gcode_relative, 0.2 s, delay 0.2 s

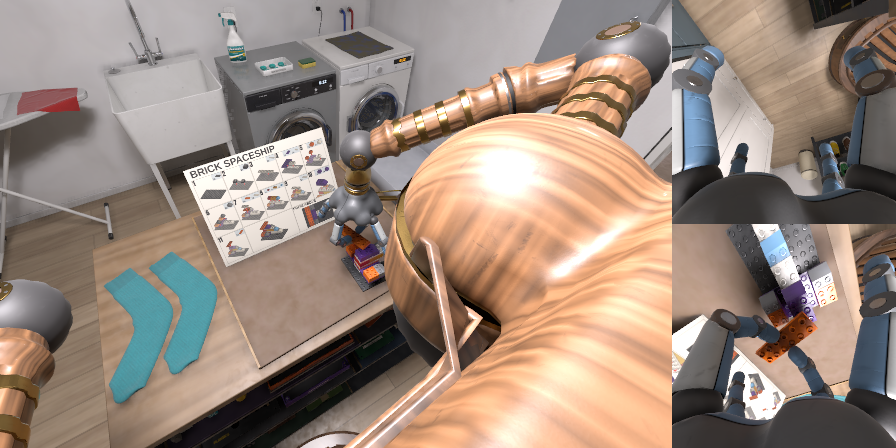R 402 -509 997, 0 0 -100, 5 100 0, 25, tips 0 -22 163, 128 0 171, 0 22 163, -120 0 175. L 554 476 1067, 0 0 -100, 0 -100 0, 195, tips 0 110 179, 110 0 179, 0 -110 179, -110 0 179. Base. Head -50 48. Camera 87 -63 1664, 43 -50 -75, -76 -65 0

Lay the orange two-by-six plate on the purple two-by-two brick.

T1 G91 G1 X-10.5 Y1.3 Z-8.7 A0.3 B0.1 C-4.9 S9.8
T2 G91 G1 X-0.3 Y-0.1 Z0.2
